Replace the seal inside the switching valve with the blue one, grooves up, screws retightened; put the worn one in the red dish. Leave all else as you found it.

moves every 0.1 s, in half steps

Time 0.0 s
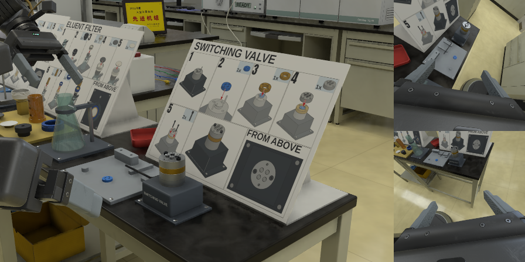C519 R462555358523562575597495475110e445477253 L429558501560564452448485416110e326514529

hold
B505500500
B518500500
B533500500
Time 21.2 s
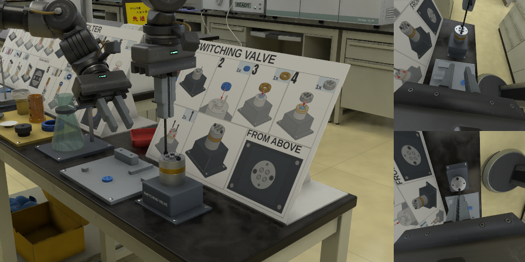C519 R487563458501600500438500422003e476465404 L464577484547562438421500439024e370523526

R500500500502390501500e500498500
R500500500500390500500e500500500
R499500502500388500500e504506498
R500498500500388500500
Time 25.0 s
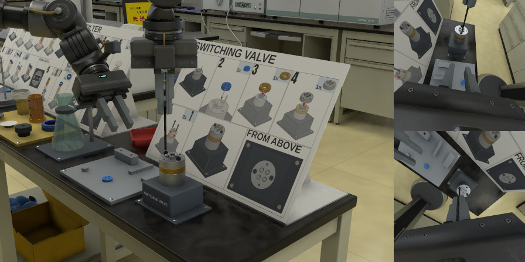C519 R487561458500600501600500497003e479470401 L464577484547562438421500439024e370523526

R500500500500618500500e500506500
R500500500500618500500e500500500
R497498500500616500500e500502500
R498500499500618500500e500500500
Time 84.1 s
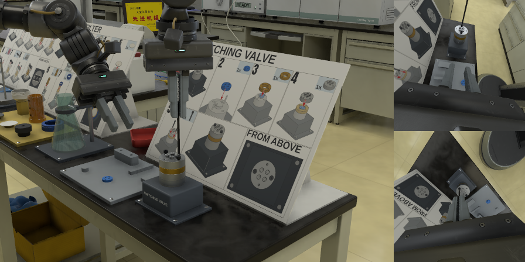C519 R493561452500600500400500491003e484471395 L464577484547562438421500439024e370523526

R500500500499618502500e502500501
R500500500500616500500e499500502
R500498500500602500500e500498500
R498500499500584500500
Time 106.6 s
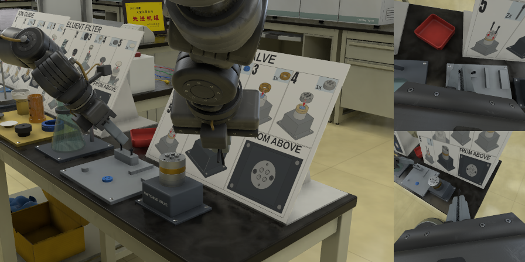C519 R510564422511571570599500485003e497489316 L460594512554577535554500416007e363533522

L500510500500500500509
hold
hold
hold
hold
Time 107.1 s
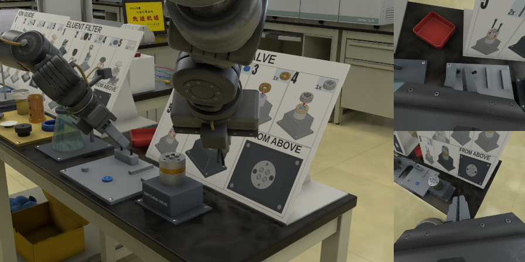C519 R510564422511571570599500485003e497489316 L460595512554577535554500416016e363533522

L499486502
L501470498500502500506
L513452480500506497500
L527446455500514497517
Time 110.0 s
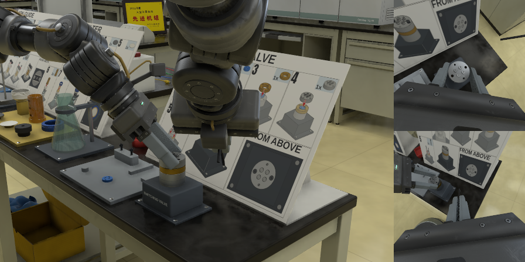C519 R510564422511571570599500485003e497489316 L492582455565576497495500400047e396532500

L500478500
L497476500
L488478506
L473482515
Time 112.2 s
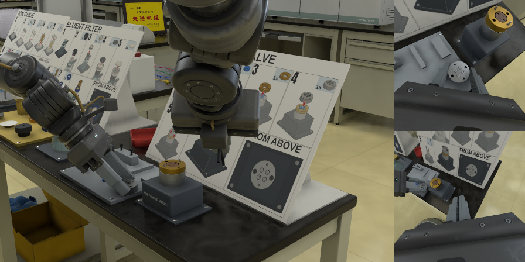C519 R510564422511571570599500485003e497489316 L468602468565576497495500400047e371540512

hold
hold
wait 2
L500482500
L501462498
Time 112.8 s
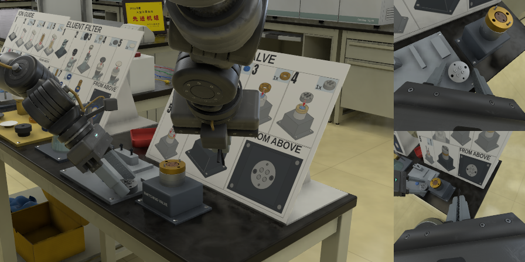C519 R510564422511571570599500485003e497489316 L468601468565576497495500400060e371540512

L505430496
L514408491
L541404479
L565420464
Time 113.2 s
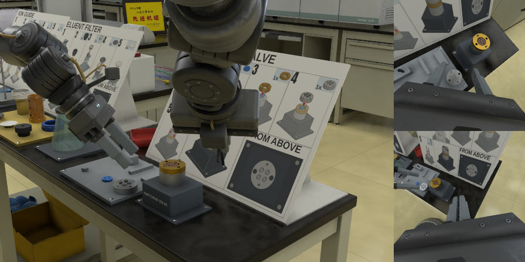C519 R510564422511571570599499485003e497489316 L472585466566575497495500400060e377535514

L584454453
L592484449
L576512457
L552526472
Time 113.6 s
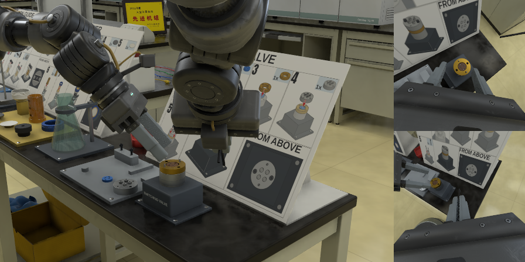C519 R510564421511571570599500485003e497489316 L489580457565576497495500400060e394531503

L524532488
L507528498
L497518500
hold
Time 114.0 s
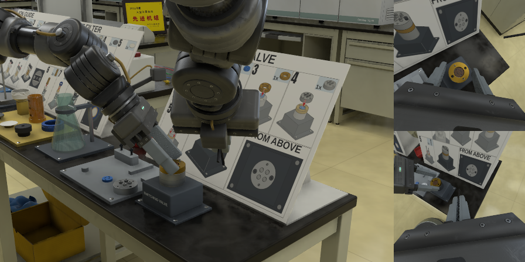C519 R510564422511571570599499485003e497489316 L492585455565576497495500400060e396532500

hold
L500500500500500500470
L500500500
hold
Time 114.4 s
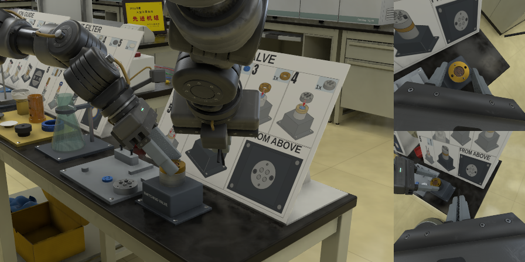C519 R510564421511571570599500485003e497489316 L492586455565576497495500400049e396532500

hold
hold
hold
L500488500
L500476500
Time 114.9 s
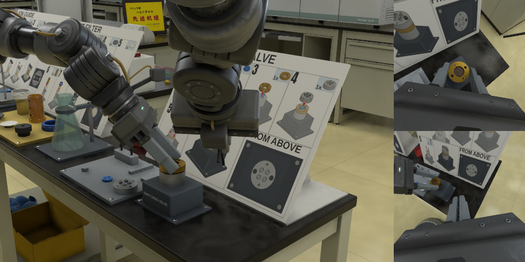C519 R510564422511571570599500485003e497489316 L492584455565576497495500400047e396532500

L500466500
L499466502
L488472509
L471482521
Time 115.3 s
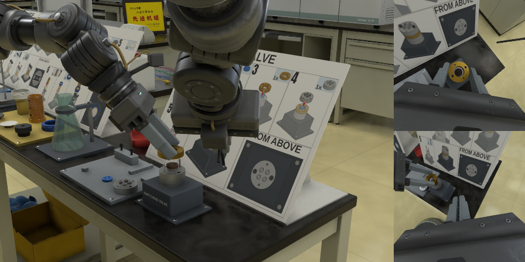C519 R510564421511571570599500485003e497489316 L490578456565576497495500400047e396530502

L444492540e448512541
L421500560
L408514571
L405524571
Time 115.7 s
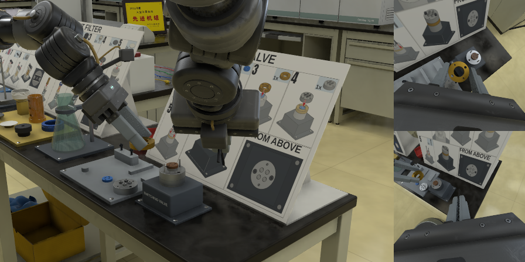C519 R510564422511571570599500485003e497489316 L474579468565576497495500400047e383532512

L407536569500500500500
L409538566
L409538566
L411538568
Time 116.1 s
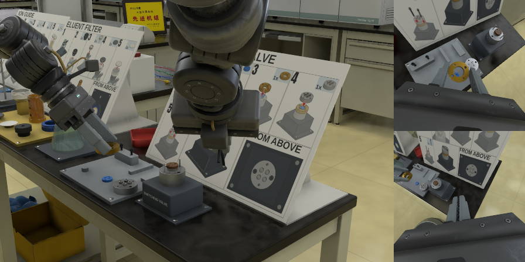C519 R510564421511571570599500485003e497489316 L456587482565576497495500400047e360533523

L418542561
L429548554
L454550533
L481550515
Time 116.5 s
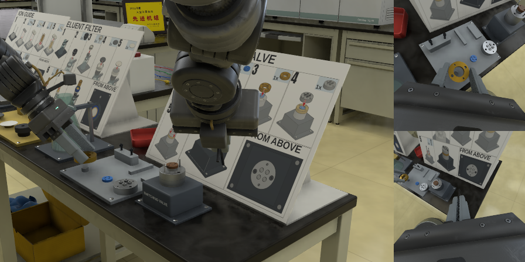C519 R510564422511571570599499485003e497489316 L443596491565576497495500400047e343532527

L496544502
L500532500
L500516500
hold
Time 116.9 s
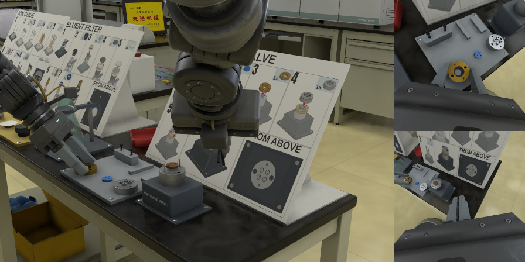C519 R510564422511571570599500485003e497489316 L443602491565576497495500400047e342535525

hold
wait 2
L500500500500500500513
hold
hold
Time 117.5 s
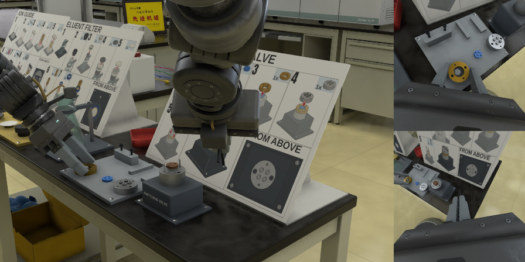C519 R510564422511571570599500485003e497489316 L443602491565576497495500400053e342535525

hold
hold
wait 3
L500482500
L501460498
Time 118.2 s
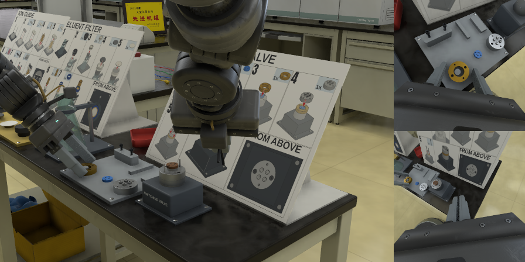C519 R510564422511571570599500485003e497489316 L443601491565576497495500400060e342535525

L514434491500496500500
L530422477500492500496
L557428458500486500500
L579448442500482500494
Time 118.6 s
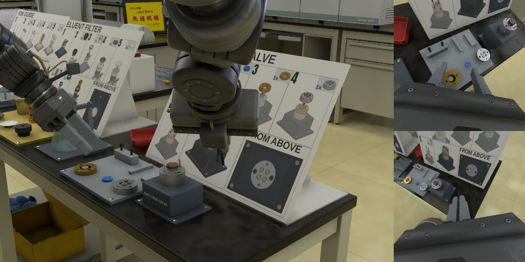C519 R510564422511571570599499485003e497489316 L449587487566575500501500400056e350532526

L591462434500480500500
L591466434501478498497
L587466436501478498500
L585466434500478500500
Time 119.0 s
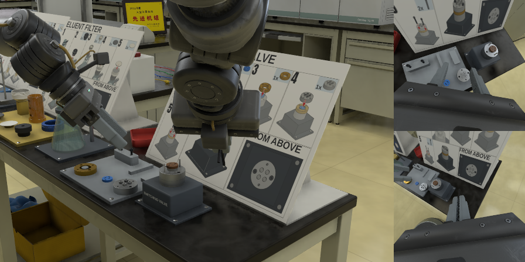C519 R510564422511571570599500485003e497489316 L467580474566575510516500401051e374536514

L588474434500478500500
L589486432501476498500
L582500439501478498500
L567506448500482500500
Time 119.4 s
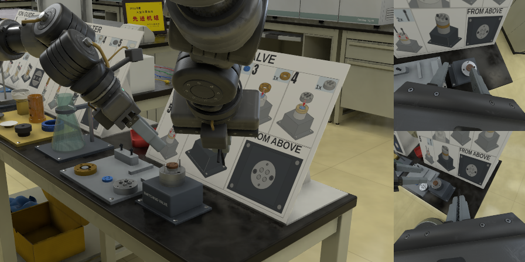C519 R510564421511571570599500485003e497489316 L485577461564574521531500405051e395536496

L543512467500488500500
L523514483
L508510496501498498500
hold
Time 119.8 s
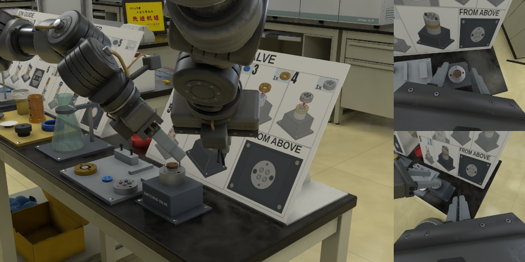C519 R510564421511571570599500485003e497489316 L492579456562574524536500407051e401533490

hold
hold
hold
L500512500500500500488
L499522502500500500479
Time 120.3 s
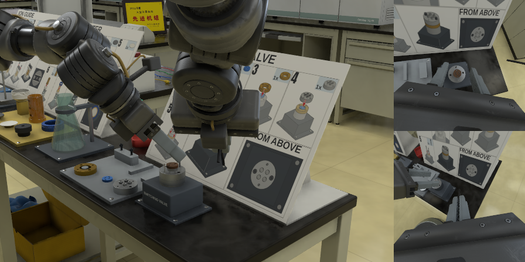C519 R510564421511571570599500485003e497489316 L492580456562574525536500407050e401533490

L499526502
L499522502
hold
hold
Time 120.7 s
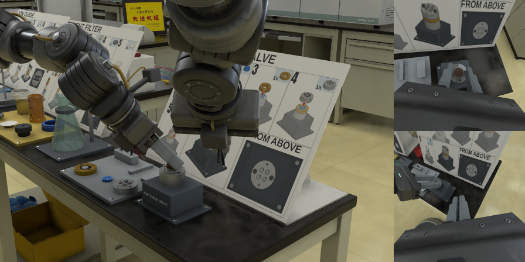C519 R510564421511571570599500485003e497489316 L491584456562574525537500407030e402533491

hold
L500502500500500500480
hold
L500500500
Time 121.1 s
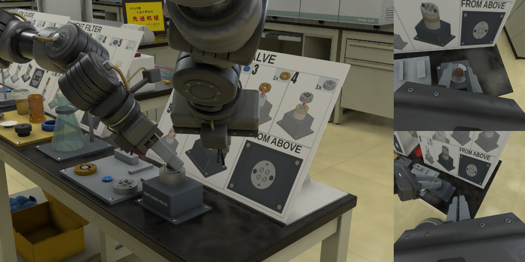C519 R510564421511571570599500485003e497489316 L492585456562574525536500407023e402532491

hold
hold
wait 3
L498492499
L498484499
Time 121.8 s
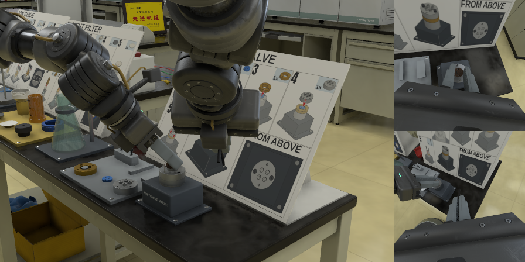C519 R510564421511571570599500485003e497489316 L492584456562574525536500407021e402533491

L500476500
L500472503
L497472510
L492476524500498500500
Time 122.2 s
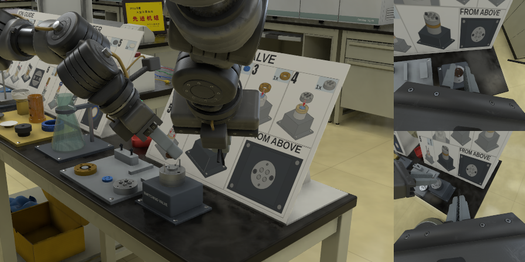C519 R510564421511571570599500485003e497489316 L491579457563574524536500407021e401533491

L481488558499494502500
L471496591499492502500
L463500610500490500500
L464498613500490500500e445502561
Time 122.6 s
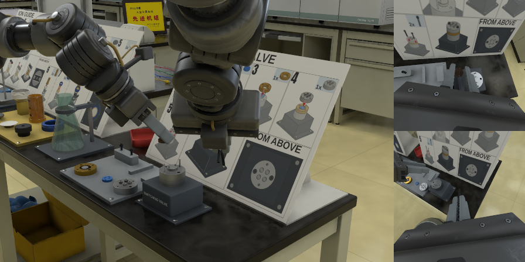C519 R510564421511571570599500485003e497489316 L486577473561574527541500409021e394534500

L464500613500490500500
L466500610499490502500
L465500612500490500500
L464500613500490500500
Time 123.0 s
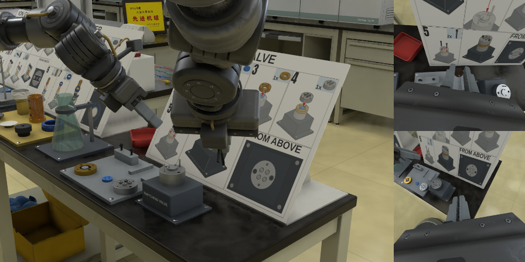C519 R510564421511571570599500485003e497489316 L479577495558575531547500412021e383533512

L462500612500490500500
L463500610499490502500
L465504612500492503500
L471512611502492501500
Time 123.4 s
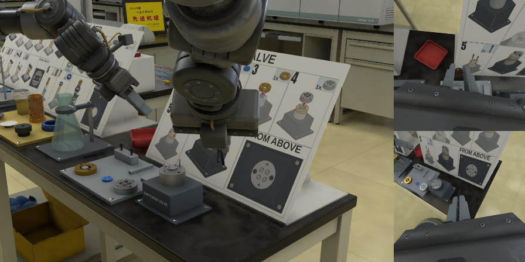C519 R510564422511571570599499485003e497489316 L471578519556575535553500415021e372528522

L481528607500494500500
L491546601500494500500
L501554584
L507556563
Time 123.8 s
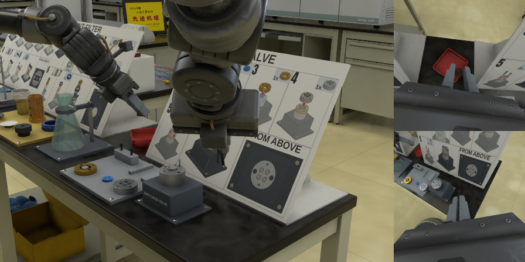C519 R510564422511571570599499485003e497489316 L469586539554576537556500417021e367525526

L508542542
L506526525
L503512510
hold
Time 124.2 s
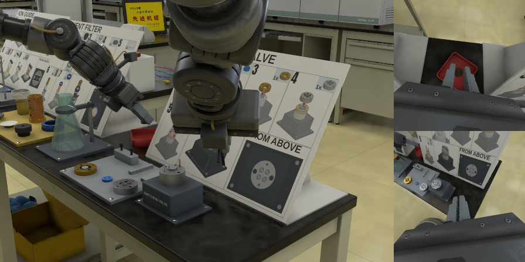C519 R510564422511571570599500485003e497489316 L470592546554575537556500417021e369526525

hold
hold
hold
L503514502
L506528505
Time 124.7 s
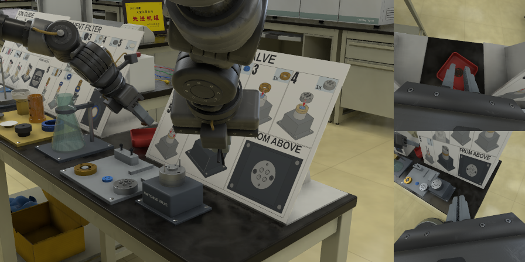C519 R510564421511571570599499485003e497489316 L471594546554576537556500417021e369526525

L509544504
L508548503
L503542502
L500526500
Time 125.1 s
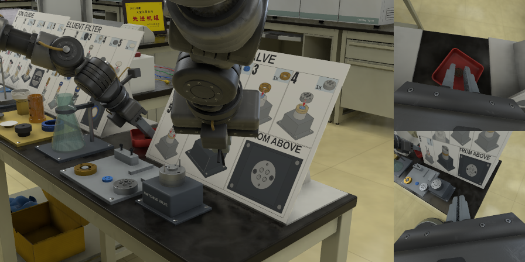C519 R510564422511571570599500485003e497489316 L472603547554576537556500417021e373529521

L499512502
hold
L500500500
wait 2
L500500500498500499511
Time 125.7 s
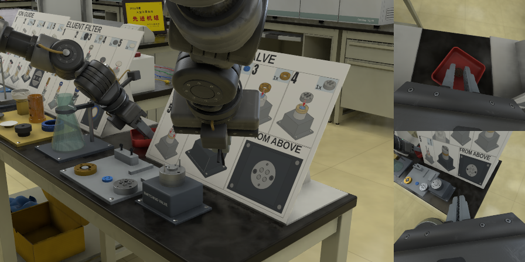C519 R510564422511571570599500485003e497489316 L472603546554575537556500417021e373530520

hold
L500500500500500500500
hold
hold
hold
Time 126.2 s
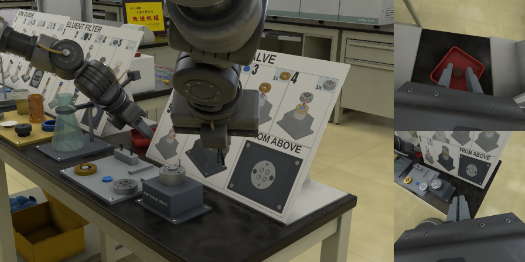C519 R510564422511571570599500485003e497489316 L472603546554575537556500417032e373530520

L500482500
L500464500
L500452500
L498448499
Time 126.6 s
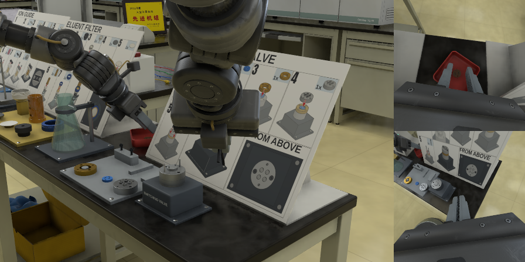C519 R510564422511571570599500485003e497489316 L472596546554575537556500417032e371528523

L500424497500494500500e489482517
L497406490500488500503
L490420457500486500500
L481454420500486500500
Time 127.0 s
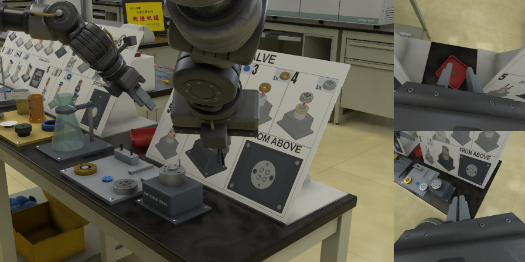C519 R510564422511571570599500485003e497489316 L470581541552575541562500422035e370525526

L476488393500488500500
L476510386500488500500
L476522383500490500500
L475524385500490500503
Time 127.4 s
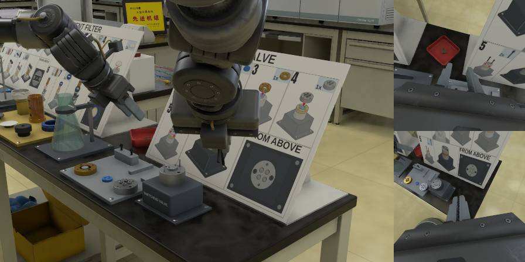C519 R510564422511571570599500485003e497489316 L465582518549575545568500427038e370533519

L473524384500490500500
L474522382500490500500
L474522382502490501500
L475524388502490501500
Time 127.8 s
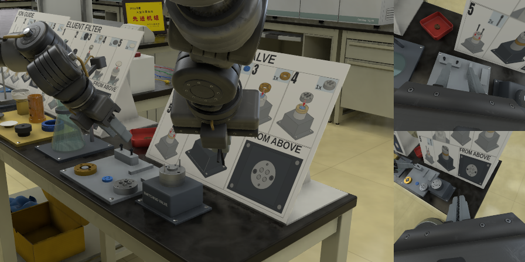C519 R510564422511571570599499485003e497489316 L460586494546575549573500432038e372546505

L479532406501490498500
L483540427500492500503
L490538460500496500500
L496532482
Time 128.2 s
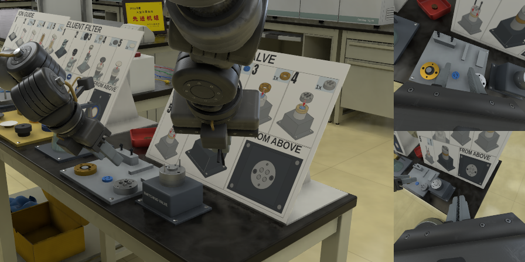C519 R510564421511571570599499485003e497489316 L457594482544574551576500435041e376549498

L498518499
L500508500
hold
hold
hold
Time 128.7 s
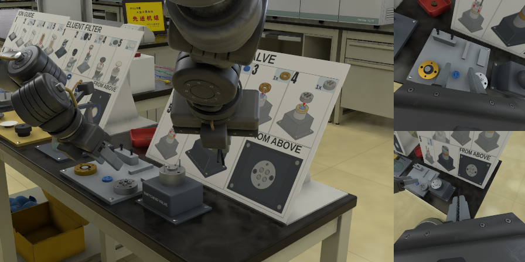C519 R510564421511571570599500485003e497489316 L457595482544574551576500435041e377547499

L496508499500500500492
L494518498500498500489
L494526501
L497530500500498500500
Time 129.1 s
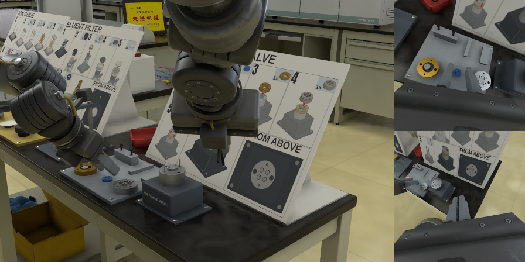C519 R510564421511571570599499485003e497489316 L457599481543574551577500436030e378546500

L499526502
L498518499
hold
hold
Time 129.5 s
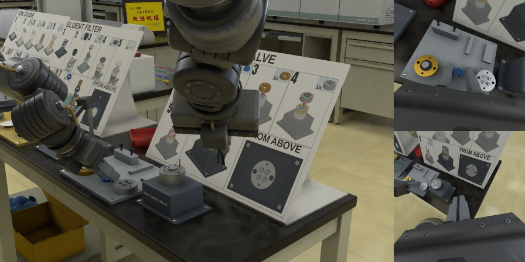C519 R510564422511571570599500485003e497489316 L456602482543574551577500436030e380544501

L500500500
L500500500500500500480
hold
hold
hold
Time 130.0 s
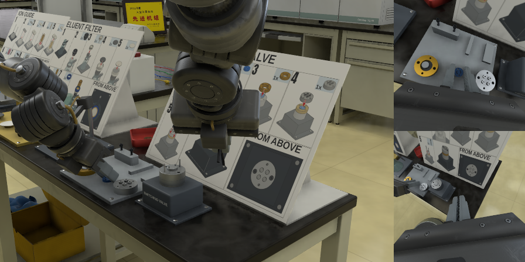C519 R510564422511571570599500485003e497489316 L456602482543574551577500436021e380544501

hold
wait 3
L500484500
L502464497
L516438489500508500500
